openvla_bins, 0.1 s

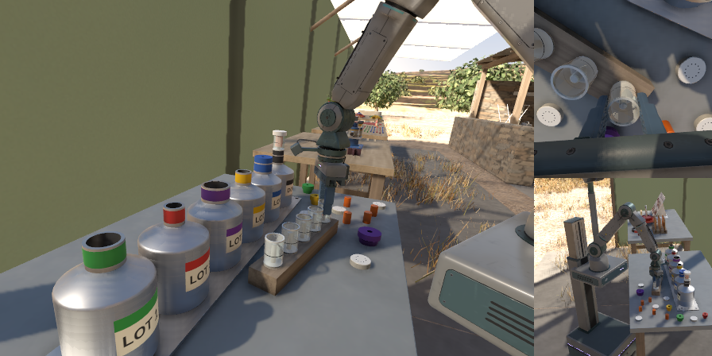R 147 73 731, -6 96 28, -8 -28 96, 35. Base. Camera 338, 6 -96 -27

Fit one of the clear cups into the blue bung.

129 119 125 128 128 128 73 128 128 128
